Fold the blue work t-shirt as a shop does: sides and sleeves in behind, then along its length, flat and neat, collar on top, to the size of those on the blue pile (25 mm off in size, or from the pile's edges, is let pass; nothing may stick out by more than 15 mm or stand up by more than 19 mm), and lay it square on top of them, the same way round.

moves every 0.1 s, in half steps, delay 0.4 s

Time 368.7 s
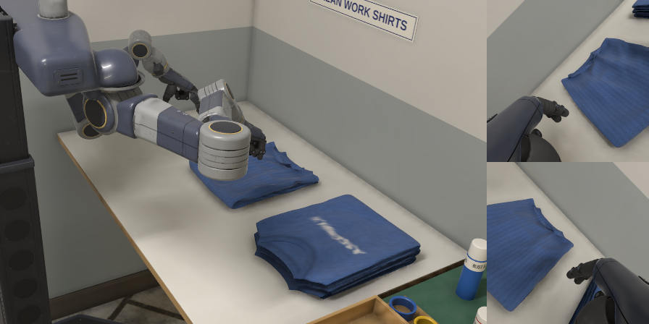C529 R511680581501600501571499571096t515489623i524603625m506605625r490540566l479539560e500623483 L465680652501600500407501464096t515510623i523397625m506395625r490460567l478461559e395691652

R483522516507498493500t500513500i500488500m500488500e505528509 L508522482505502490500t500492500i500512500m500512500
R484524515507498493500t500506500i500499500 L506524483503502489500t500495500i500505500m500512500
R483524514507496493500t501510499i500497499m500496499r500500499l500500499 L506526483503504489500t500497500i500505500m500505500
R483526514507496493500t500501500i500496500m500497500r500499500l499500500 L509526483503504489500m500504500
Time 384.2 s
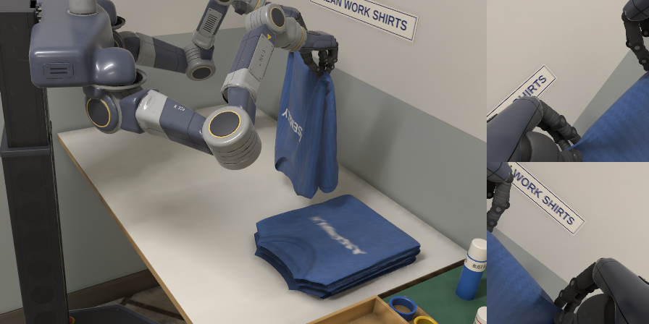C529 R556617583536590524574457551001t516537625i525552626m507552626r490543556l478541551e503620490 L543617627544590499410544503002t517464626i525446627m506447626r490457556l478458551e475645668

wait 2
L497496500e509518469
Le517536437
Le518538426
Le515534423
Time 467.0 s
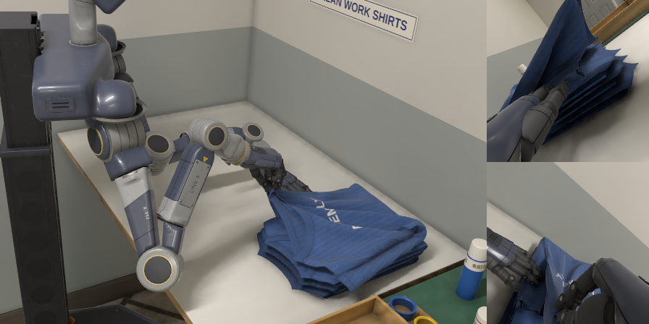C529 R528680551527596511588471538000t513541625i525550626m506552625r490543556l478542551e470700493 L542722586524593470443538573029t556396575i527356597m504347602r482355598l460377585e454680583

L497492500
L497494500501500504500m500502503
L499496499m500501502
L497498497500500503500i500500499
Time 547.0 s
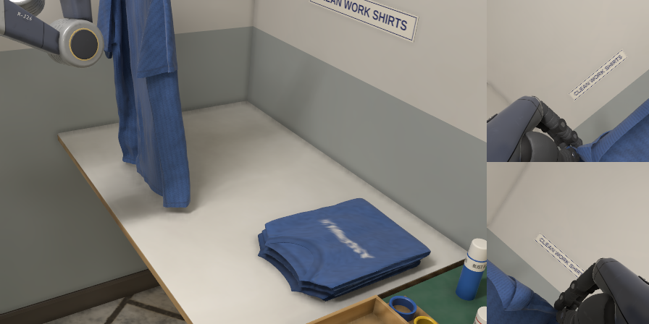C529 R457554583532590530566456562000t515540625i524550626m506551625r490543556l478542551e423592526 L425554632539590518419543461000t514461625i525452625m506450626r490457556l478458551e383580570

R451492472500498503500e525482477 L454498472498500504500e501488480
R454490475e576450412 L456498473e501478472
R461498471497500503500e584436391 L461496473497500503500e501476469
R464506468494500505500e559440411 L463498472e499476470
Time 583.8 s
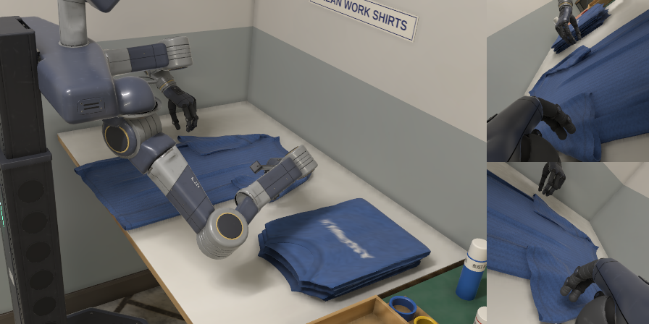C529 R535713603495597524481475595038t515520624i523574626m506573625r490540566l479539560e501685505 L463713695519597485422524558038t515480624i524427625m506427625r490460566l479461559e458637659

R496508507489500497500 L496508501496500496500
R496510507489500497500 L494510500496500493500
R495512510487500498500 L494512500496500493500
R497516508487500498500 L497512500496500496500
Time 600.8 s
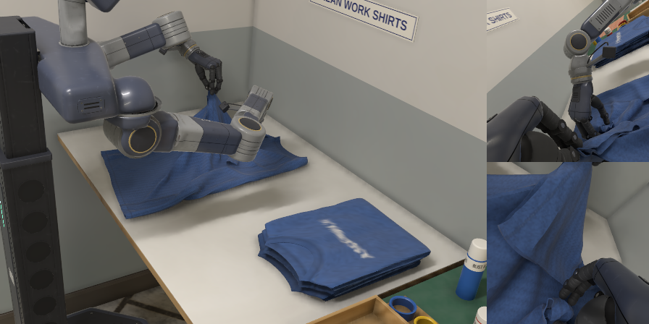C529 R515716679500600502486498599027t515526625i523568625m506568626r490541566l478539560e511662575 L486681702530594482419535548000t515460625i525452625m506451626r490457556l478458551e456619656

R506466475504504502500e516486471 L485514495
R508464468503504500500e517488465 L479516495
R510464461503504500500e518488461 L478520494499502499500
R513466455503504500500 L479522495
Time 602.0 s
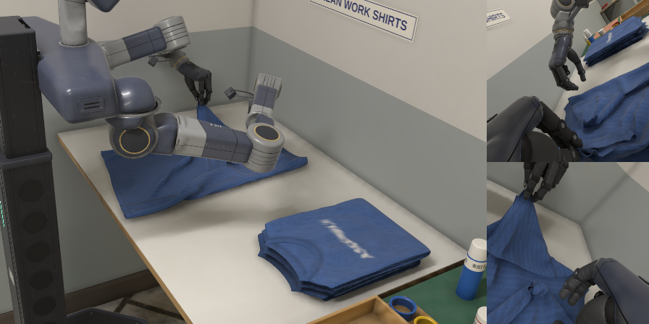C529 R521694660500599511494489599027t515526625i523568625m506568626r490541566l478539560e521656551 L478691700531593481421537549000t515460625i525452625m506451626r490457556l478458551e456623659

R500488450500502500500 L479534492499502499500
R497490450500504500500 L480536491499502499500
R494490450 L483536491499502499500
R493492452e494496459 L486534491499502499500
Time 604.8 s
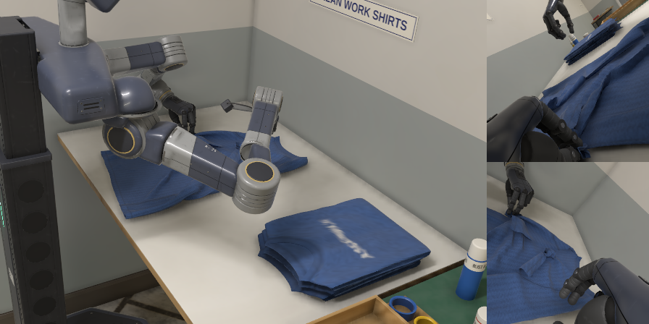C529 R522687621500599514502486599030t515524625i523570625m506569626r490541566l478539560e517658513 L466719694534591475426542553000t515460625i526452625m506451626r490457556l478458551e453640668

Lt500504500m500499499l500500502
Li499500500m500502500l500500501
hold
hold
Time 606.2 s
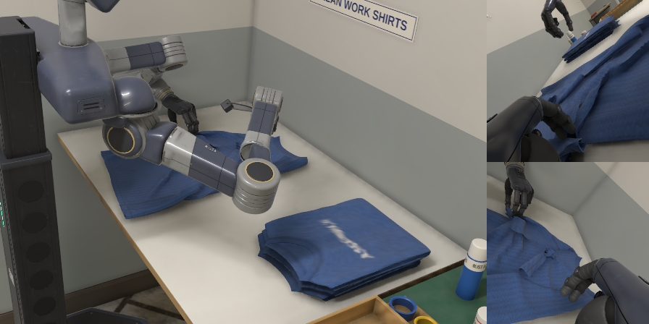C529 R521687621500599514502486599037t515521625i523573625m506573626r490541566l478539560e517658513 L465719695532592477425539553036t515479624i524427625m506427625r490460566l479461560e454640668

L494492503
R497500497 L497484503501498501500t500501500
R497500494 L496476504503498503500t501498500
R496500493 L496472504503500503500
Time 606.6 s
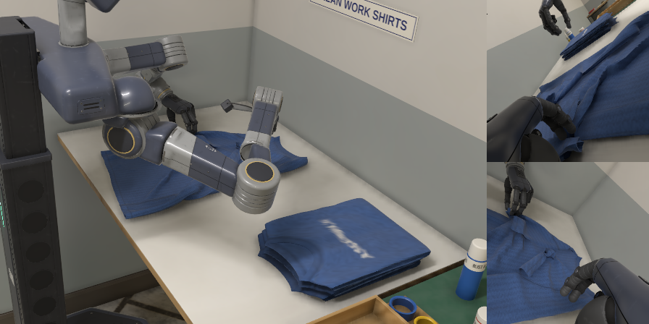C529 R521687621500599514502486599037t515521625i523573625m506573626r490541566l478539560e517658513 L464719696530593479424537554038t515480624i524427625m506427625r490460566l479461560e454640667

R496500493 L496470504503500503500e502476493
R496502493500498500500 L496468504501498504500e500474494
R496502493 L497466506501496504500e500476494
R496500493501498499500 L497466506504496504500
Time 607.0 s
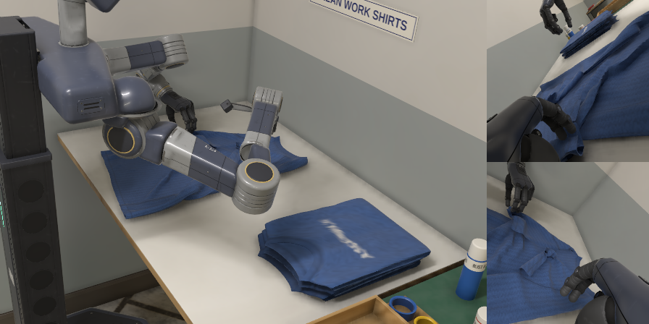C529 R521687621500599514502486599037t515521625i523573625m506573626r490541566l478539560e517658512 L463716697528594481423534554039t514482624i524427625m506427625r490460566l479461560e454638666

R497500491 L500464508504496504500
R497502491501498501500 L504462513501496504500
R496502493501498501500 L507462516501494504500e494468497
R496502493 L508462517504494504500e489454500
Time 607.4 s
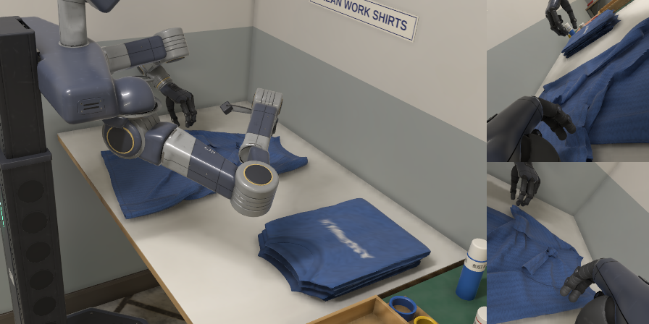C529 R521688619500599514501486599037t515521625i523573625m506573626r490541566l478539560e516659511 L462710698525595482421531553038t515480624i524427625m506427625r490460566l479461560e455633665

R496502493501498499500 L511462517504494504500e490462498
R497502491 L514464517503494506500e495474494
R497500491 L515470519503494506500
R497500491 L515474519504494504500
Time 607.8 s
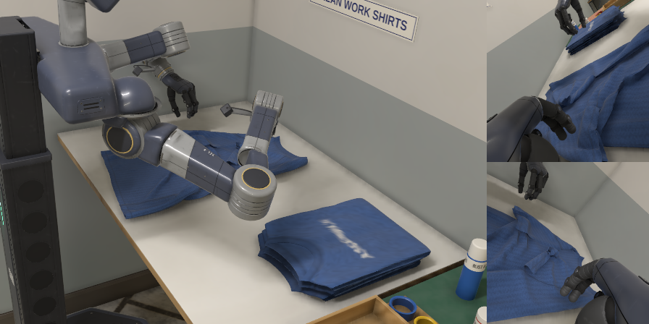C529 R521688618500599516500484599037t515521625i523573625m506573626r490541566l478539560e515661509 L463702701523596485418527551038t515480624i524427625m506427625r490460566l479461560e455627663

R496502493501498501500 L516476517503496503500
R496502493 L517480515503496503500
R497500494501498499500 L518484516503496503500
R497500494 L518486516503496503500
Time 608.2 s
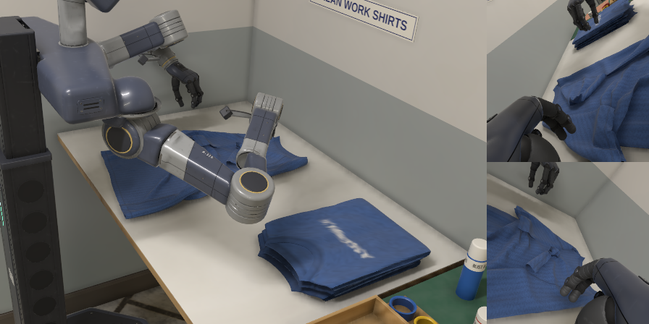C529 R520689616500599516499484599037t515521625i523573625m506573626r490541566l478539560e514662508 L466694705519597488415522548038t515480624i524427625m506427625r490460566l479461560e453620662

L515488516
R496500496 L514490512501498501500
R497500497 L507494507
hold
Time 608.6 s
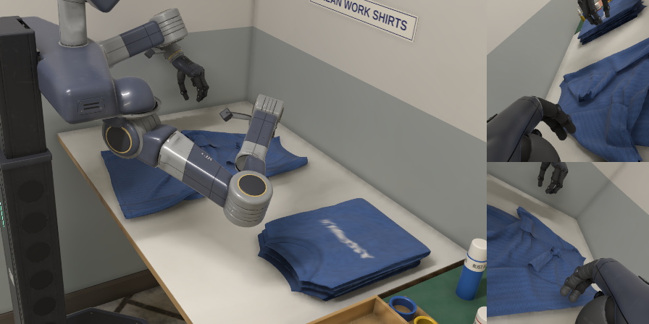C529 R520689615500599517498483599037t515521625i523573625m506573626r490541566l478539560e513663506 L470690709517598491413519546038t515480624i524427625m506427625r490460566l479461560e453619661

hold
hold
hold
hold
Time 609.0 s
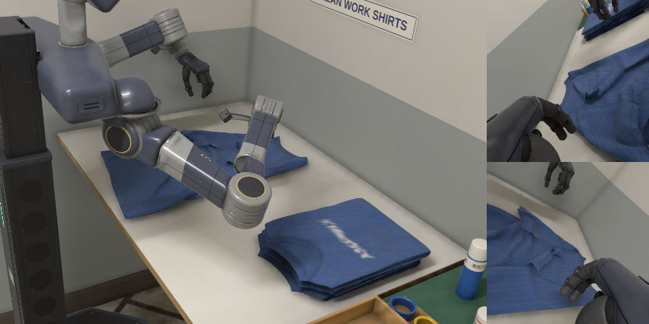C529 R520689614500599517498483598037t515521625i523573625m506573626r490541566l478539560e513663505 L473688712515598492412517544038t515480624i524427625m506427625r490460566l479461560e453619661

hold
R497498500
Re503494503
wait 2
B498500500
B492500500
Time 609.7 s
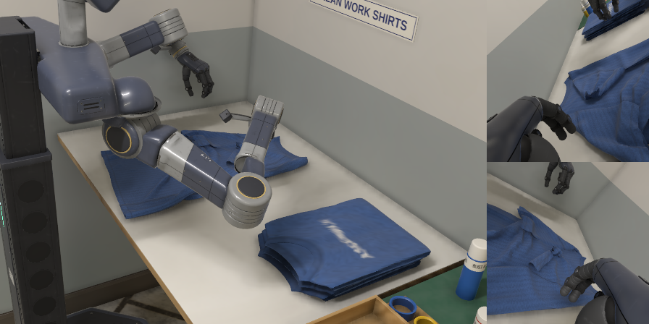C529 R520689614500599517498483598037t515521625i523573625m506573626r490541566l478539560e513663506 L473688712515598492412517544038t515480624i524427625m506427625r490460566l479461560e453619661

B483500500
L494496497 B472501501
B462501501
B453501501
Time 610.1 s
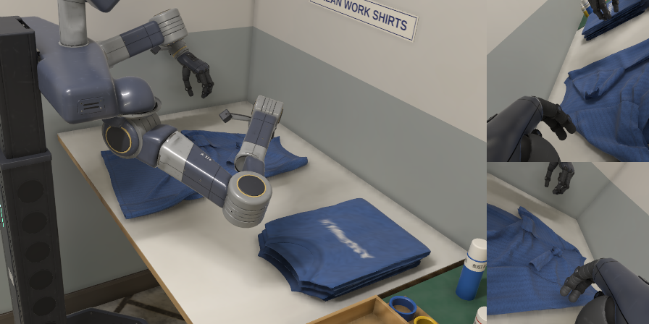C529 R520690614500599517498483599037t515521625i523573625m506573626r490541566l478539560e513662505 L473688712515599492412517544038t515480624i524427625m506427625r490460566l479461560e453619661

R496498498 B446501501
B440501501
B436501501
B434501501
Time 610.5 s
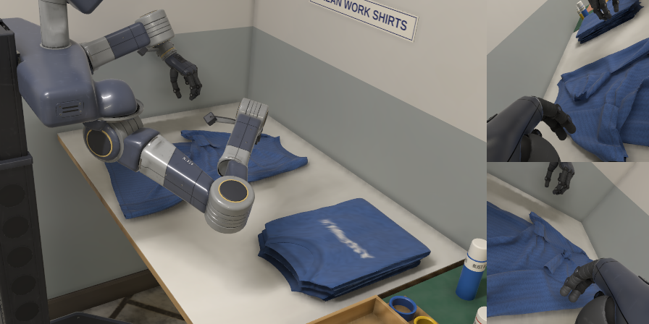C529 R508689607500599517497483598037t515521625i523573625m506573626r490541566l478539560e503662499 L461688705515598492412517544037t515480624i524427625m506427625r490460566l479461560e443619655

B433501501
B434502501
B437502501
B442501501
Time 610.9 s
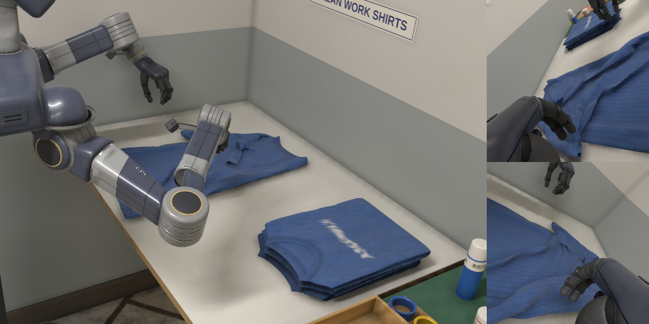C529 R485689593500599517497483598037t515521625i523573625m506573626r490541566l478539560e482663486 L438688691515598492412517544037t515480624i524427625m506427625r490460566l479461560e421619642

B447501501
B455501501
B463500500
B473500500
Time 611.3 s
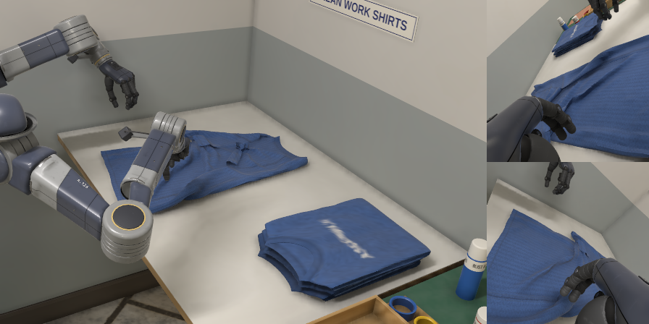C529 R461689578500599517497483598037t515521625i523573625m506573626r490541566l478539560e458663471 L413688676516598492412517543037t515480624i524427625m506427625r490460566l479461560e397619627

B483501501
B493500501
hold
hold
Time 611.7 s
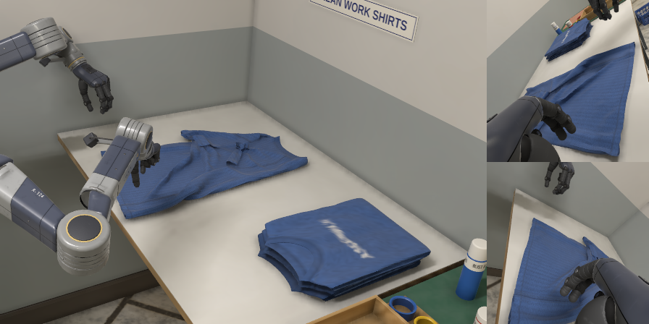C529 R445689568500599517497483598037t515521625i523573625m506573626r490541566l478539560e441663461 L397688666516598492412517543037t515480624i524427625m506427625r490460566l479461560e379619616

hold
hold
hold
hold
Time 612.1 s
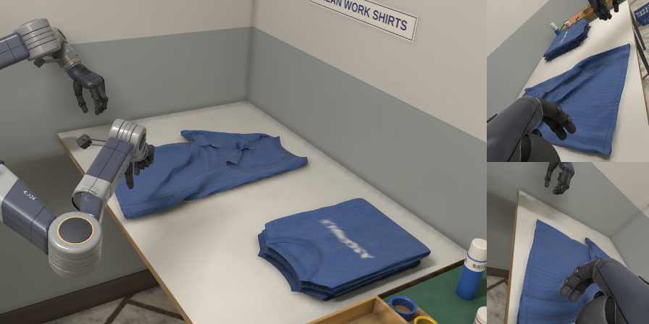C529 R443690567500599517497483598037t515521625i523573625m506573626r490541566l478539560e437663459 L395689665515598492411517543037t515480624i524427625m506427625r490460566l479461560e375619613

hold
hold
hold
R497504500 L502504496500502500500
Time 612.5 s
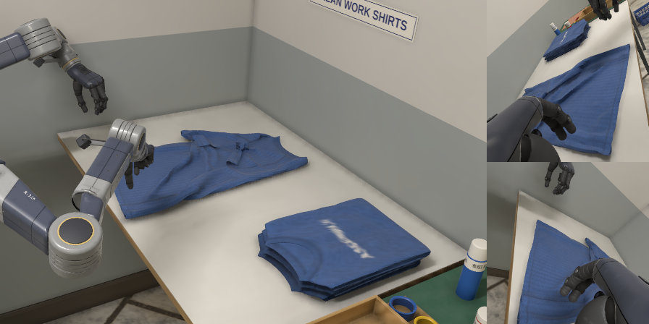C529 R443689567500599517496483598037t515521625i523573625m506573626r490541566l478539560e437663458 L395688664516598492412517543037t515480624i524427625m506427625r490460566l479461560e375619613

R496510501500498500500 L506510495500504500500
R496516501 L509516495500506500500
R497518503503498500500 L509518495500506500500
R497520503503498500500 L507520493500506500500
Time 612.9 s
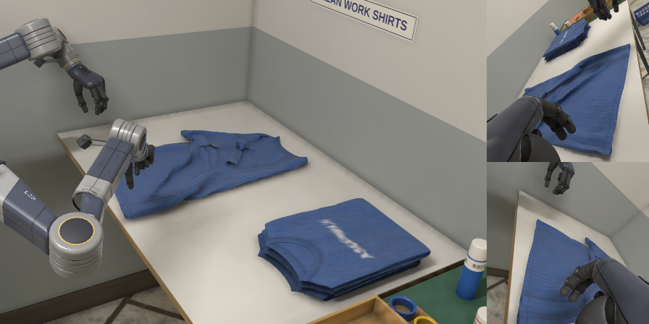C529 R443690567500599517497483598037t515521625i523573625m506573626r490541566l478539560e437663458 L395688665515598492412517543037t515480624i524427625m506427625r490460566l479461560e375619613

R496522501501496499500 L509522492500508500500
R494524503501496499500 L512524492503510500500
R496524504 L512524492503508500500
R496526504501496501500 L510526493500508500500
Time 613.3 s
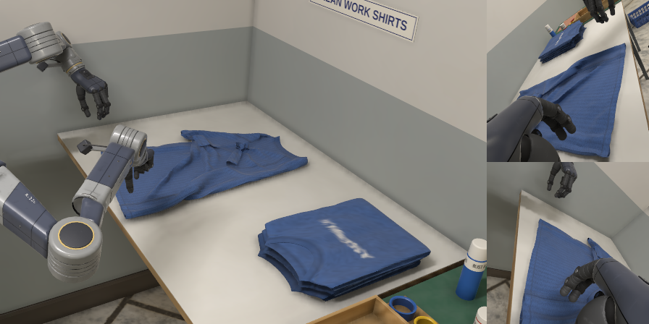C529 R442693568499598518495482598037t515521625i523573625m506573626r490541566l478539560e436665458 L397692663515599491413517547037t515480624i524427625m506427625r490460566l479461560e376621613

R496526504 L510528493500510500500
R496526504503496500500e494512503 L507530493500510500500e497518508
R496528504 L507528493500510500500
R497528503501496499500 L506528495501510501500
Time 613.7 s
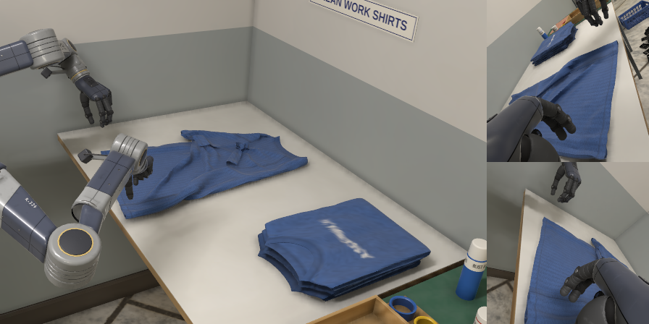C529 R442699569499598519493481598037t515521625i523573625m506573626r490541566l478539560e435669459 L400698662514599492416516552037t515480624i524427625m506427625r490460566l479461560e377625613

R496528504501496499500 L507530493501510501500
R496528504501496501500 L507530496501508501500
R496526504501496501500 L504530496503508503500
R494526503501496499500 L504528496504508504500
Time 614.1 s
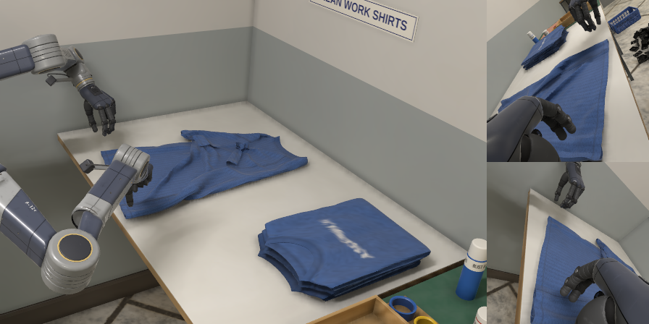C529 R441705570498598520490480597037t515521625i523573625m506573626r490541566l478539560e434672459 L402704661513599490421516559037t515480624i524427625m506427625r490460566l479461560e378629615

R496526501501496499500 L504526496504508504500
R497524503501496499500 L502526496504508504500
R497522503500496500500 L502526496504508502500
R496520504 L503524494503506500500e498512504
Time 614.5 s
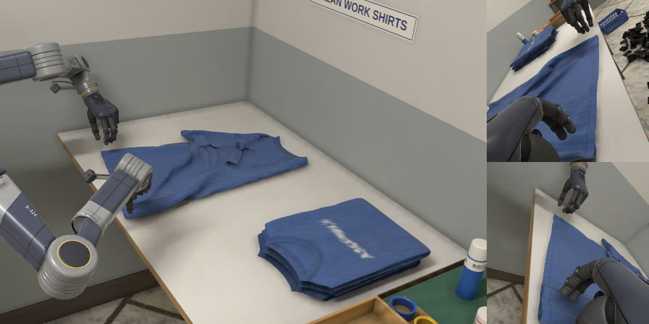C529 R441711571497598521487479597037t515521625i523573625m506573626r490541566l478539560e432677460 L404711660510599491425513564037t515480624i524427625m506427625r490460566l479461560e378635615

R496518504e500504506 L503520494
R498514504e500502506 L503516497
R498512504e500504506 L500514497
L500508497
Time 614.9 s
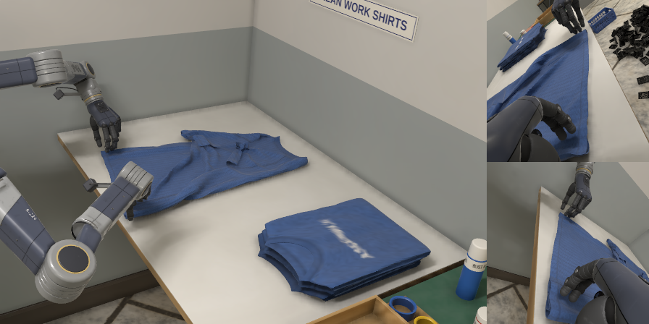C529 R440717572496598522484478596037t515521625i523573625m506573626r490541566l478539560e430680461 L404717659507600493428510569037t515480624i524427625m506427625r490460566l479461560e379639615

hold
hold
hold
R501502504496496498500t500507500i500495500m500494500 L501500499503504503500t500495500i500505500m500504500
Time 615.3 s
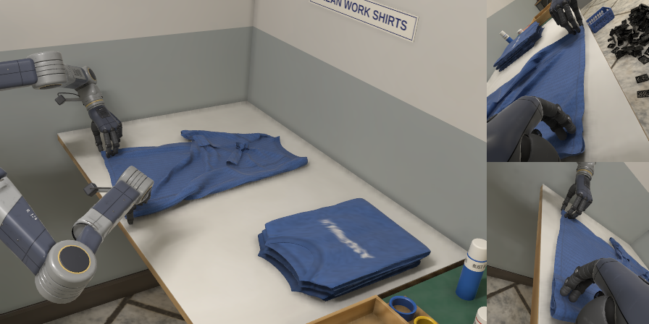C529 R440720573496598522484478596037t515521625i523573625m506573626r490541566l478539560e430681462 L405721659507600494429509569038t515480624i524427625m506427625r490460566l479461560e378641616

R504502510490492498500 L506500500503508503500
R502502511i500495500m500494500 L506500500t500495500i500505500m500505500
R500500508500498500500t500505500i500495500m500494500 L501500499t500496500i500505500m500504500
R497500506503500500500t500505500i500495500m500494500 L502500496t500496500i500505500m500504500
R497500506506500500500i500495500m500494500 L503500494499500499500t500496500i500506500m500504500
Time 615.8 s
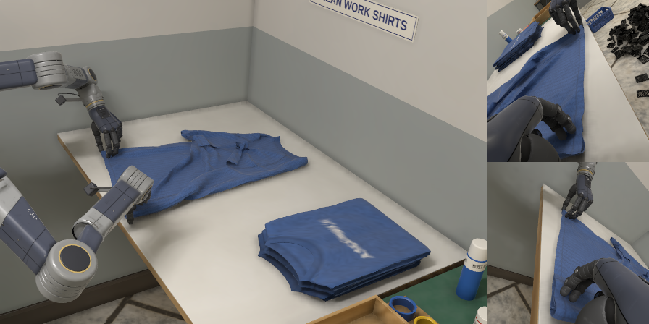C529 R440720573497598520483480596035t515522625i523572625m506572626r490541566l478539560e431680463 L406721659506600494429508570036t515479624i524428625m506428625r490460566l479461560e379641615

R497500506506500500500t500505500i500495500m500494500 L502500496t500495500i499506500m500504500
R498500504506500500500t500505500i500495500m500494500 L502500496497500497500i499506500m500504500
R498500504507500502500t500505500i500495500m500494500 L502500496t499496500i500506500m500504500
R498500504508500503500t500505500i500495500m500494500 L503500497497500497500t499495500i500506500m500504500
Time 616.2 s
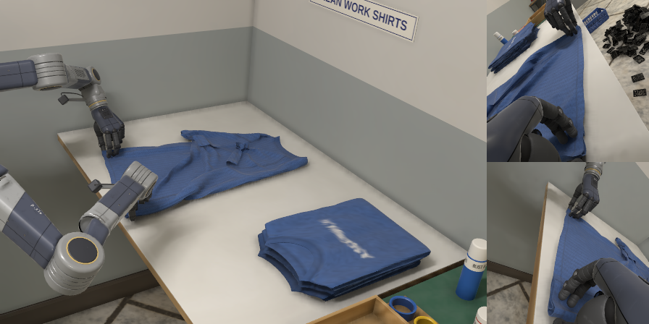C529 R441721575496598518480482596019t515530625i523565625m506563626r490541566l478539560e433679466 L407721658505600495431508572024t515473624i524434626m506434625r490460566l479461560e379642615

R498500504510500502500t500505500i500494500m500494500 L503500497496500496500t500495500i500506500m500504501
R498502504513502502500t500506499i500494499m500493499 L502500496496500496500t500495500i500507500m500504501
R497502503516500502500t500507499i500493499m500493499 L502500496496500496500t500494500i500507499m500505500
R497504503517500503500t500504499i500493499 L500502497495500494500i500508498m500506499
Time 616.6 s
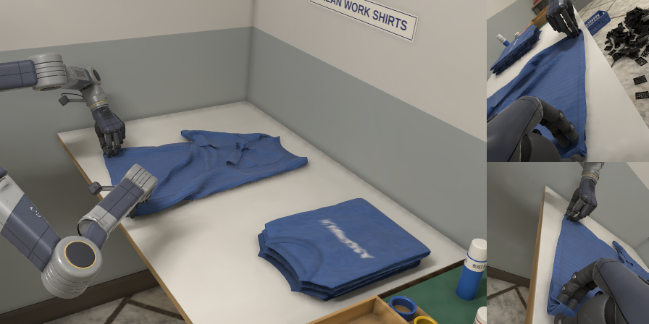C529 R441721576496597522480477595007t515535625i523559626m506557626r490541566l478539560e432682466 L408721658507600493431510572014t515469625i524441626m506439625r490460566l479461560e379642616

R499504501511500503500i499493499m500497498 Lt501493499m500506499
R499506501t500506498i499493498m500496498 L500502500t501492500m500506500
Rt501521493i497491496m499489494r500500499l501500499 Lt501496499m500506500
Rt503535485i495485493m497482490r500500497l501500497 L499502499m500507499
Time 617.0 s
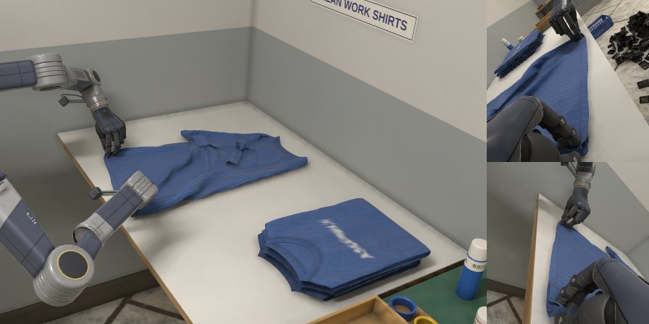C529 R440720577494595531481468593003t515536626i524555626m507552627r490541566l478539560e428686465 L409721657510599490432514572003t514464625i524447626m506444626r490460566l479461560e378642617

Rt505545476i493480490m496478486 Lt502481493i496508497m499508495r500500499l500500499
Rr500500497 Lt504466485i494514494m498514491r500500497l500500497
R496502501r500500497l501500497 L496500498499500499500t506455476i493519491m498518487l501500497
R494498500499498499500 L493496496497498497500r500500497
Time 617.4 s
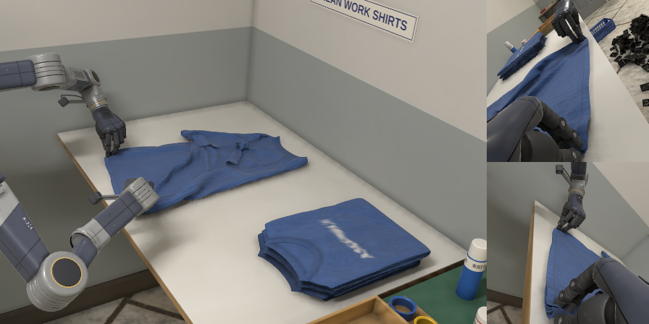C529 R440720578493593536481463591002t515535626i525552626m508552627r490541565l478539560e425689464 L409721657511599488432516571000t515462626i525450625m506448627r490460566l479461560e377643618

R494496500m497477486r500500497 L490494495496498496500i492516492r500500497l501499497
R496494498500496500500r500501497l500500498 L489492494496498496500
R496496496l500500498 L487494493i494515492r500500497
R496498496500496500500r500501498l500501498e504494499 L488496490499498499500r500499497l500500498
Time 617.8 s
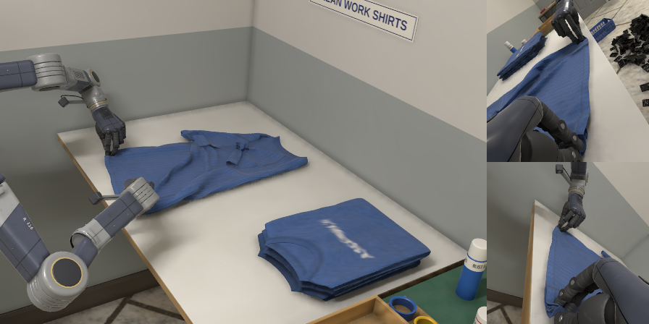C529 R441720578493593536482463591001t516537625i526553626m507552627r490540562l479539556e425689464 L409721656512599488432517571000t515460625i525454624m507449626r490460564l479461557e377643618

R495498494r499501498 L485498490499496499500l500500498
R495498494500496500500l500501499 L483498491500496500500r500499497l500500498
R495498494501496499500l500501499 L482498490500496500500l500499498
R495498494501496499500r500501499 L482498490500496500500r500499498
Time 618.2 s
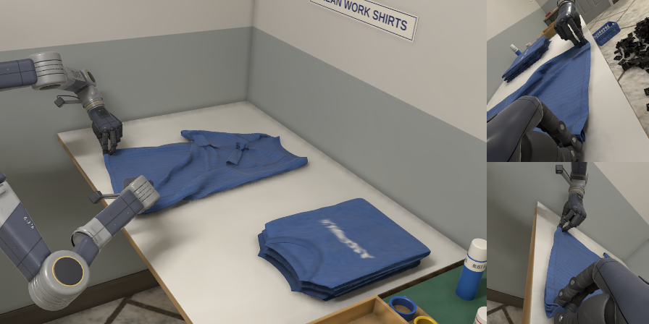C529 R440720578492593535479464591001t516536626i526553626m506552627r490541558l479539553e426689464 L407720655514598486431520570000t513459625i523456624m506450626r490460561l479460554e378642617

R493498493501496501500l500501499 L479498489500496500500
R493498493501496501500r500501499 L478498488500494500500r499498499l500499499e501490499
R495500494500496500500 L479498487
R495500494500496500500l500501500 L481498488500496500500
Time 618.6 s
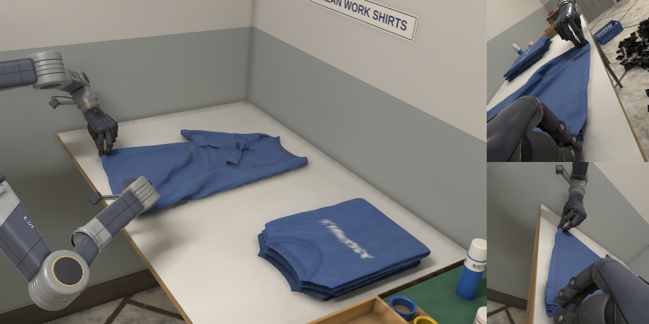C529 R439719577491593535477464590001t516536626i526553626m506552627r490542557l479540552e426688464 L404720653515598486429521568000t513459625i523456624m506450626r490459557l479460552e379640615

R493498493500494500500 L481500488499496501500
R493498493 L479500487499494501500
R495500494500496500500 L479498487
R492500494500494500500 L481498488500496500500
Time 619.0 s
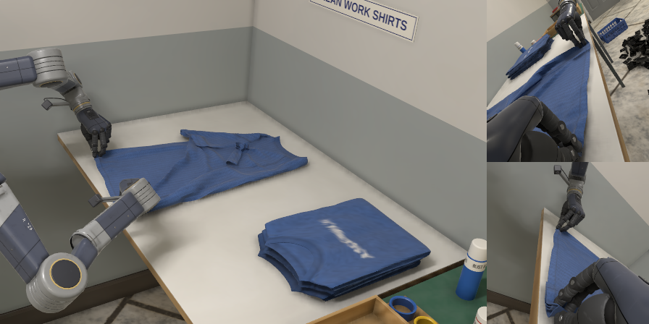C529 R438719575490593536474463589001t516536626i526553626m506552627r490543556l478541551e425689463 L400719651516598487427521565000t514459625i523456624m506450626r490457556l478458551e380638613

R495500494 L482500490500496500500
R495500494500496500500 L482500490500496500500
R493498496500496500500 L483498488500496500500
R493498496500496500500 L483498488500496500500
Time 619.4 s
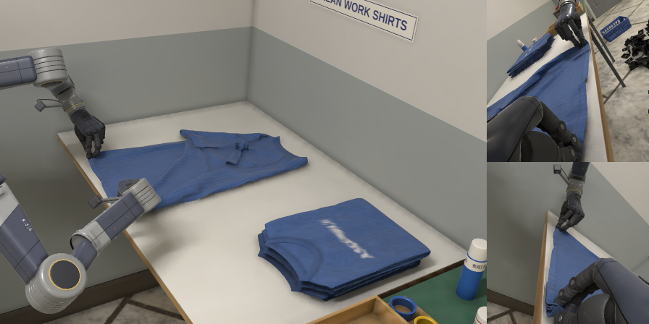C529 R437719574488593535471463588001t516536626i526553626m506551627r490543556l478542551e425689463 L396719648516598487425521562000t514459625i523456624m506450626r490457556l478458551e381637611

R495498494500496500500 L483500488500496500500e502494496
R496500496500496500500 L485500490500496500500e499490501
R496500496 L486500491e499492501
R494500497500496500500 L486500491500498500500e502498496
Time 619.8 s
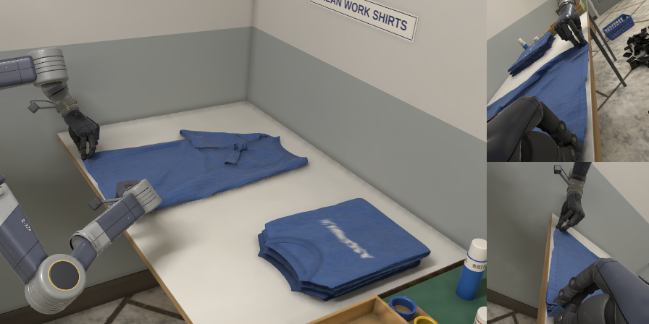C529 R436719573487593535468463587001t516536626i526553626m506551627r490543556l478542551e425689463 L392720646516598487423521560000t514459625i523456624m506450626r490457556l478458551e381636610

R494498497 L489498491500496500500e503504494
R496498496 L490498493e503504494
hold
hold
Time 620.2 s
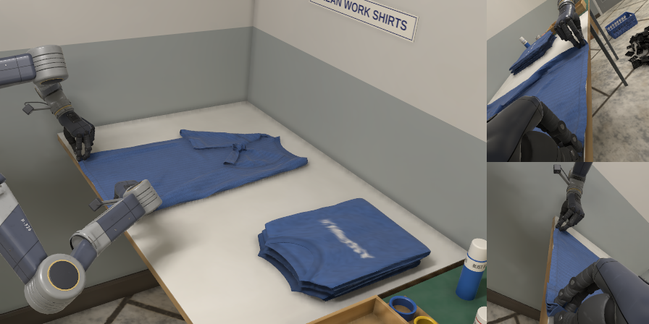C529 R435719572486593535466463586001t516536626i526553626m506551627r490543556l478542551e424689462 L389720644517598488421521558000t514459625i523455624m506450626r490457556l478458551e381634609

hold
hold
hold
hold
